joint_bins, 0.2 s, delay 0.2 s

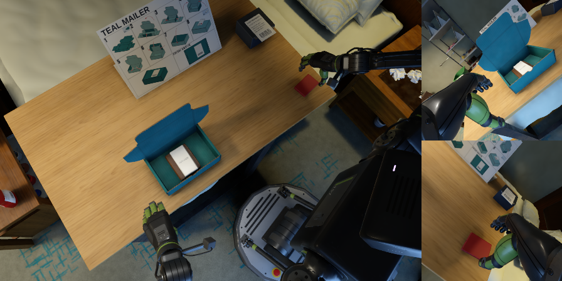R joints 21 110 -46 126 56 -31 56, 364 -430 87, 0 0 -100, 100 -10 0, 78, tips 15 0 124, 21 93 126, 4 93 125, -13 94 122, -27 92 108. L joints 53 94 -52 128 78 -42 19, 420 319 174, 19 -7 -98, -91 37 -20, 80, tips 15 1 125, 21 -94 125, 4 -94 125, -13 -94 122, -27 -93 108. Torso joints 358. Base. Camera 286 276 1125, 19 -24 -95, -77 -64 1

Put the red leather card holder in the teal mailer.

126 115 119 119 109 131 135 207 128 128 128 128 128 128 128 128 128 128 128 128 128 128 128 128 128 128 128 128 128 128 214 128 128 128 128 128 128 128 128 128 128 128 128 128 128 128 128 128 128 128
